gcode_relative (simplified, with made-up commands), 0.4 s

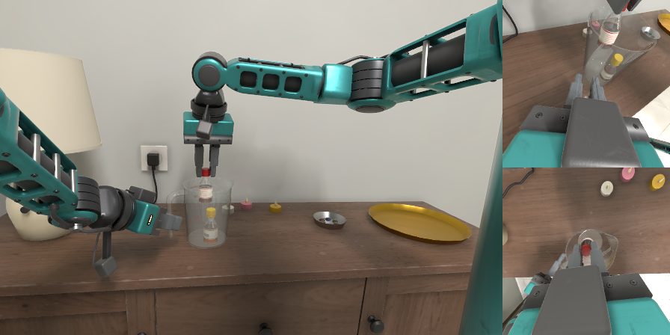R 580 -179 161, 27 -15 -95, -50 -86 0, 19. L 582 -92 63, 26 -84 -47, -96 -29 0, 18. Camera 93 177 309, 68 -70 -23, -71 -71 5

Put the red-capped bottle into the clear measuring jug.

T1 G91 G1 X0.1 Y0.0 Z-57.9 A0.0 B0.0 C0.0 S13.8
T2 G91 G1 X0.0 Y0.0 Z0.0 A0.0 B0.0 C0.0 S13.6
